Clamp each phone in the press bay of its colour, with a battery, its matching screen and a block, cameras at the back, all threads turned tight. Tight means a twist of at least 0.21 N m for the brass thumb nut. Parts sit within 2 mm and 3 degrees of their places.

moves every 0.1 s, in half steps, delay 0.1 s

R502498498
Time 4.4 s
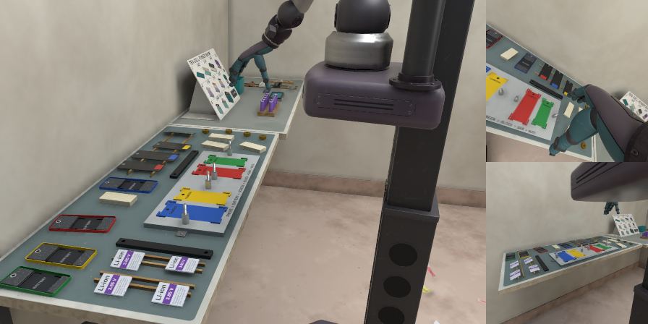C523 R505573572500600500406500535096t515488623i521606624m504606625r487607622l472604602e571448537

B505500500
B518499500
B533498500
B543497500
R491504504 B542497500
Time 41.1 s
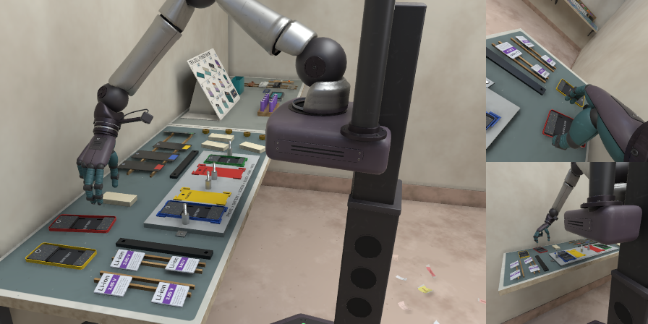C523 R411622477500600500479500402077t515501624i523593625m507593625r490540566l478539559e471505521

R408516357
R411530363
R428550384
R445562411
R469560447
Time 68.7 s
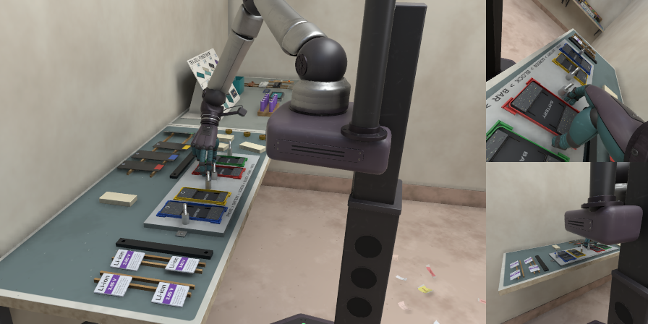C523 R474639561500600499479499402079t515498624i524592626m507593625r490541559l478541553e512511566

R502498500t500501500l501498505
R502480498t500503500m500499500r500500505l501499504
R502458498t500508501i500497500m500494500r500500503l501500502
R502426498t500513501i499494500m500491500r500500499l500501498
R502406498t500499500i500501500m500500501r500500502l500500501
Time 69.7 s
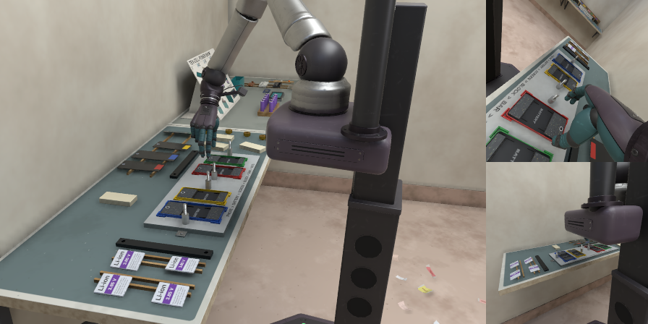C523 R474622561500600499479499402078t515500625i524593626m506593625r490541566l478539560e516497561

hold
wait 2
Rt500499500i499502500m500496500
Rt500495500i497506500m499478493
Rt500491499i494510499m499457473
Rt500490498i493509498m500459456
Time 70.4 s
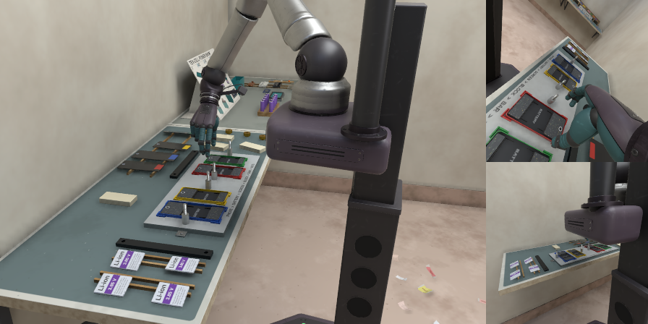C523 R474622561500600499479499402073t515495624i520600626m504567615r490540566l478539560e516497561

Ri495506498m502477464
Rt500496499m501493481
Rm500498493
Rm500500495
hold
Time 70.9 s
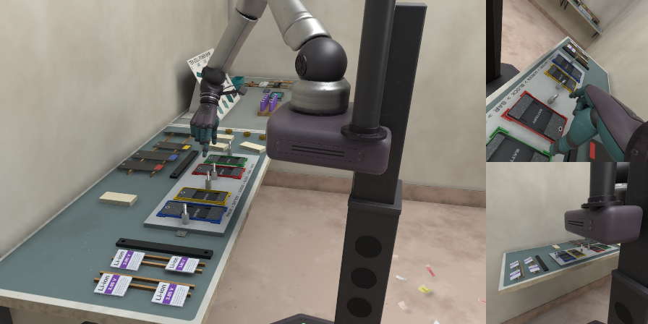C523 R474622561500600499479499402072t515488623i516606624m506543576r490540566l478539560e516497561

Rm500500498
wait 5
R501498475t500516502i499489502e492490489
R499498447502500500500t500517499i499488502
R497498403t500515496i500486499
R494500369504500499500t500511489i500488492
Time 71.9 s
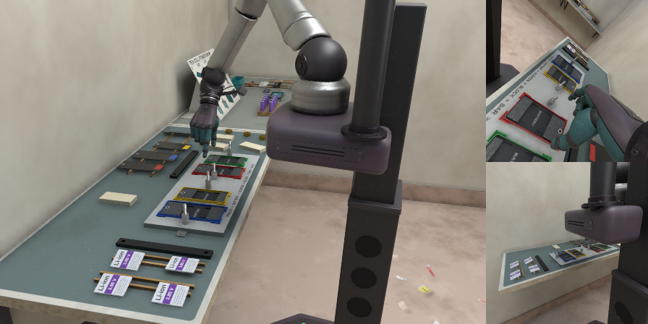C523 R474622556500600499479499402051t515503623i515595625m506543574r490540566l478539560e514495558

R493500344504500499500t501511485i501487485
R492500332506500499500t501509494i500493495l501500499
R493498326508502498500t500511498i501488495m500500497r500500498l501500498
R494498322510500498500t499501498i500498496m500500499r501500500l501500500e453474448
R494498322510500498500t500506496i501493496m500500499r500500499l500500499e444480446
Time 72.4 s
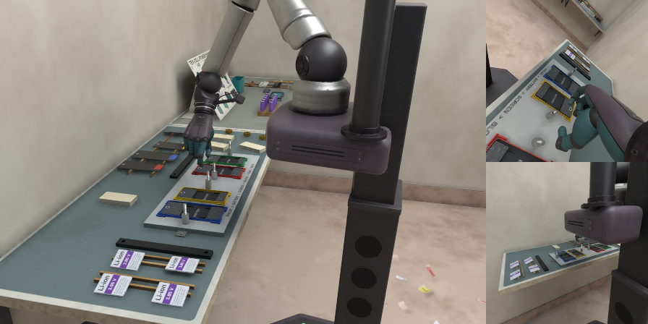C523 R472622526501600503479503402025t516519612i516575614m506543573r490540565l479539559e509489550

R494498322508500498500t501512495i502489497m500500497r500500497l500500498e437488443
R495498324508500498500t500497501i500502499m500500501r500500501l500500501
R495498324508500498500t500494499i499506497
R495498324510500498500t500490499i499510497m500500503r500500502
R495500324510500498500
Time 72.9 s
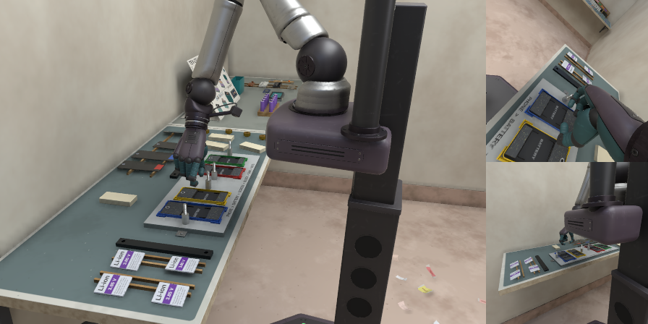C523 R470622492502600510479510403025t516519608i516575609m506543573r490540566l479539560e495487537

R493500324508502498500
R493500324508502500500
R493500324508500500500
R493500324508500500500
R495504324508500498500
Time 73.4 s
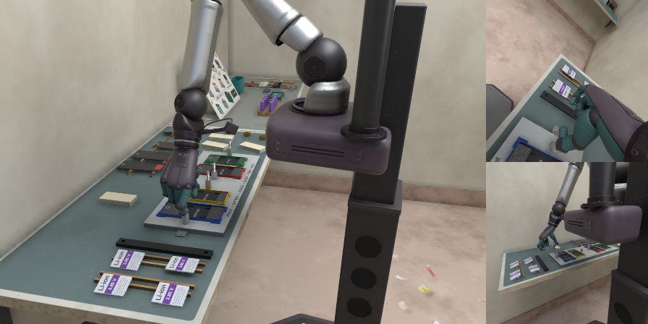C523 R468622458504599516479517404030t516516607i516579607m506543574r490540566l479539560e479488511

R495510324508500498500
R493526326506500499500
R495542336
R497564366502500502500
R499576404
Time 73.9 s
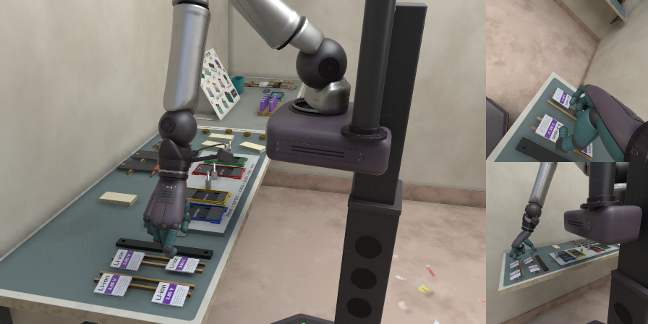C523 R466627424505598521479522405030t516516607i516579607m506543574r490540566l479539560e476492474

R501570447
R501554475
R502530491
hold
hold
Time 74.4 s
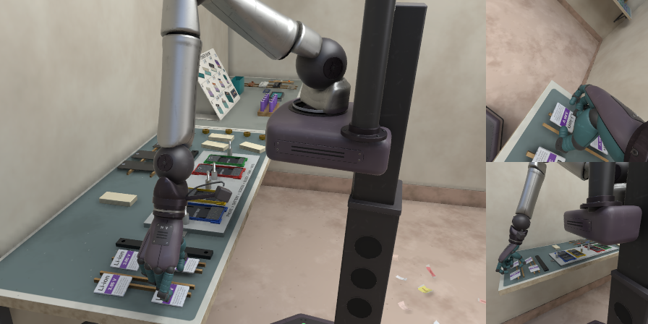C523 R466638415505597522479522405030t516516607i516579607m506543574r490540566l479539560e471502468

R502500502500500500500
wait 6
R503500504
hold
hold
hold
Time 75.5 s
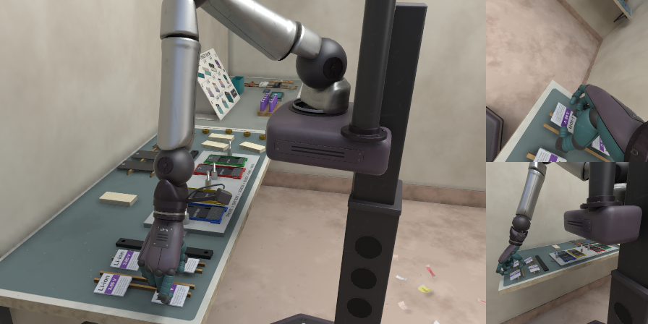C523 R466639415505597522479522405030t516516607i516579607m506543574r490540566l479539560e471502468

hold
R502498502
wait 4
R500514502504500501500
R500528502509498502500
R500534502
R502530500
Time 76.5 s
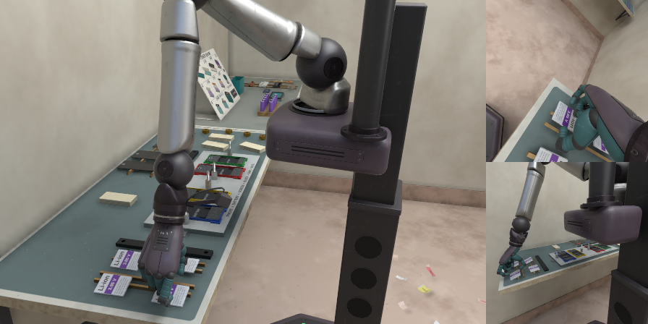C523 R466642415504597525479525405030t516516607i516579607m506543574r490540566l479539560e472504464

R502520502
R500512502
hold
hold
hold
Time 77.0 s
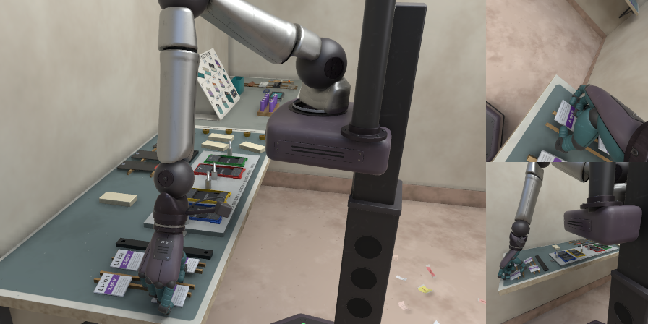C523 R466645415504597526479526406030t516516607i516579607m506543574r490540566l479539560e470506464

hold
Rt500505499i500495500
hold
Ri501495500
Rt500501500i500499500
Rt500503499i500497499m500500498r500500498l500500498
Rt500504499i500496499m500500497r500500497
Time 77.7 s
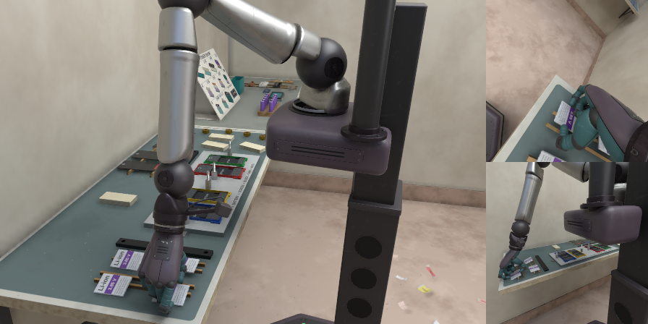C523 R466645415504597525479526406026t516518607i516576608m506543574r490540565l479539559e470506464

Rm500500497r500500497l501500497
Ri501495499m500500497r500500497
Rm500500497r500500497l501501497
Rm500500497r500500497
hold
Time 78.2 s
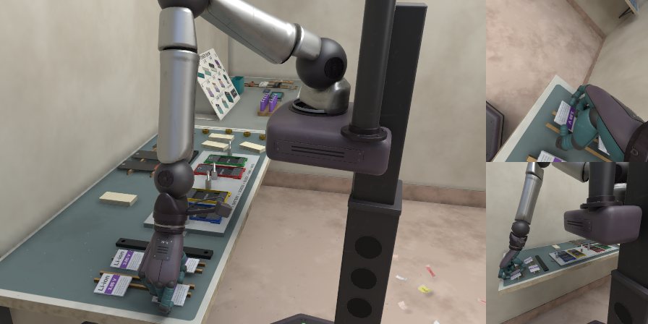C523 R466645415504597525479526406026t516519607i516576608m506543569r490540561l479540555e470506464

Rm500500497r500501498l500500498
hold
hold
R502498502m500501498r499501498l500501499
R502494502
R502492502
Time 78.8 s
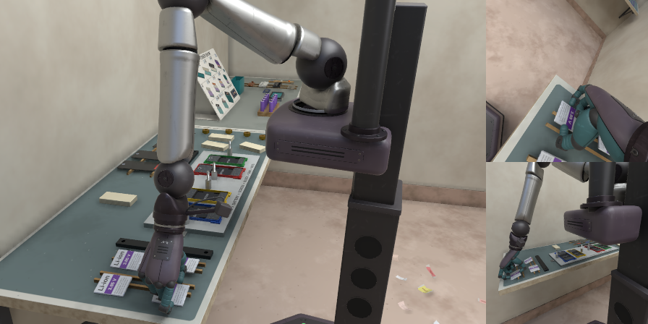C523 R466645415504597525479526406027t516519607i516576608m506544565r490542558l479541553e470506464

R502480502
R503462504
R504440518
R505418544496500501500
R508414580494500501500
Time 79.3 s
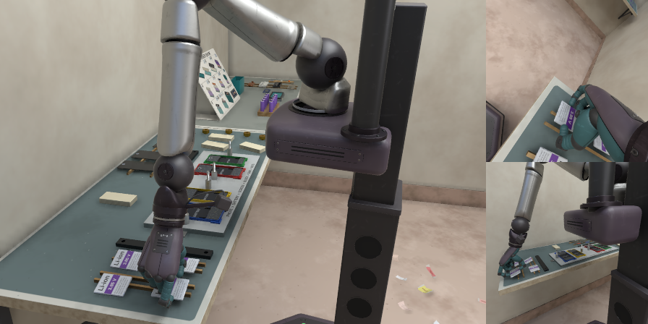C523 R466639416504597525479526406027t516519607i516576608m506544564r490542557l478541552e474498465

R510424612490500500500
R513444636486500501500
R514462650484500501500
R513474656482500502500
R514484660482500504500
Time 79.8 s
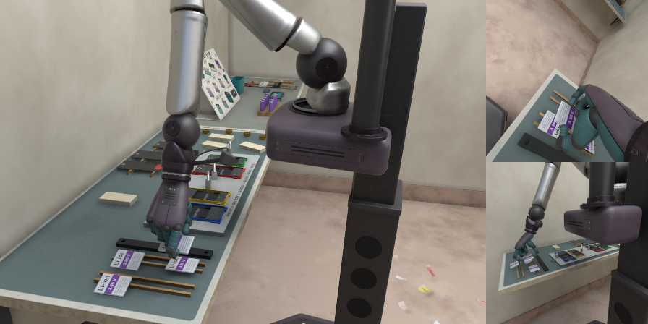C523 R467626439503598518479518404027t516519607i516576608m506544564r490542557l478541552e474493503

R515492662482500504500
R515496664482500504500
R515498664482500502500
R515502662484500501500e609516647
R513512656486500501500e603516616
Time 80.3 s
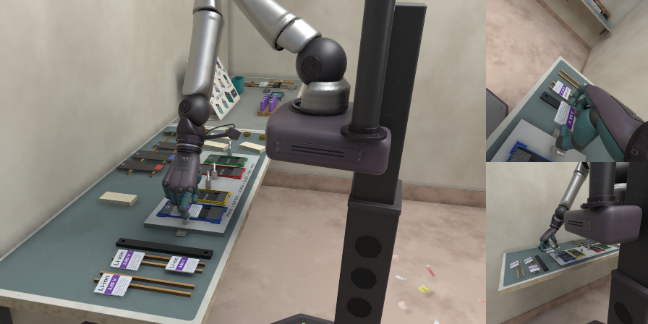C523 R469625467501600507479507402027t516519607i516576608m506544564r490542557l478541552e485497537

R511528636
R511546606
R507566566
R505570534
R502560512
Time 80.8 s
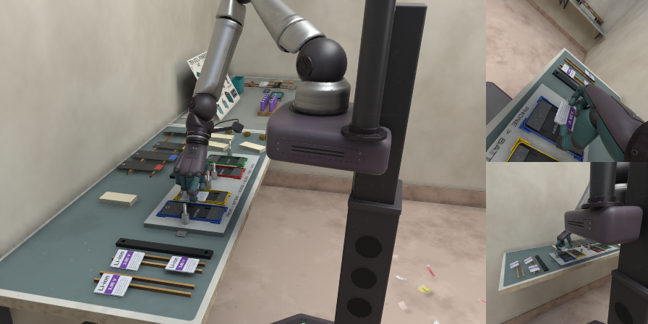C523 R471631492500600500479500402027t516519607i516576608m506544564r490542557l478541552e499503555

R503540504
hold
R502508500
hold
hold
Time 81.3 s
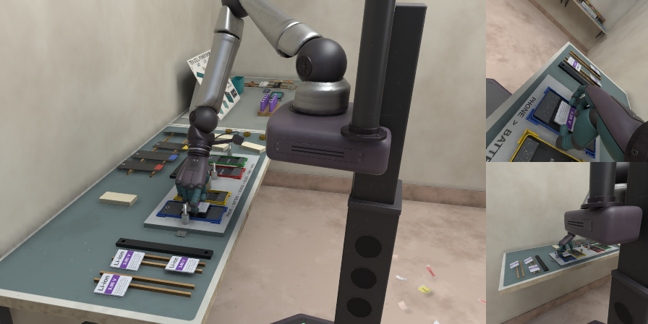C523 R471639493501600500479500402027t516519607i516576608m506544564r490542557l478541552e497512558

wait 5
R502498498
hold
hold
hold
hold
R500500500
hold
hold
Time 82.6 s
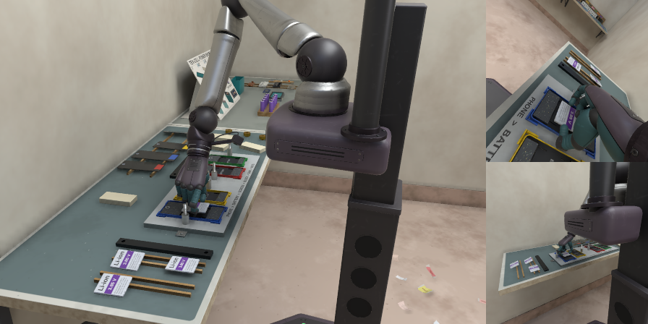C523 R471639493501600500479501402027t516519607i516576608m506544564r490542557l478541552e497512558

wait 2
R502504500500502502500
R504508499
R504512497
R504514497500502500500
R504512497
